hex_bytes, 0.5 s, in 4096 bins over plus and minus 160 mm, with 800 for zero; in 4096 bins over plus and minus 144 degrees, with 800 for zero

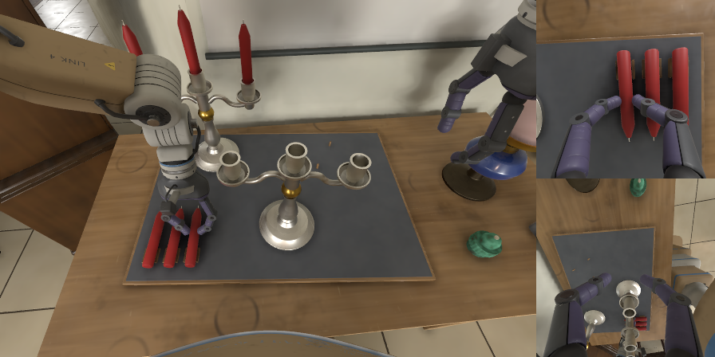R 257 247 249, 0 100 0, -10 0 -99, 41, tips 0 -29 146, 0 29 147. L -158 495 226, 0 94 -34, -100 0 -1, 14, tips 0 17 145, 0 -14 144. Base. Head -1 54. Camera 529, 0 81 59, 100 0 0

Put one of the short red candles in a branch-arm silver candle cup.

800800800800800800AB28008008008008008007FA7F9804800800800DCF8007C680180083C800800800800800800
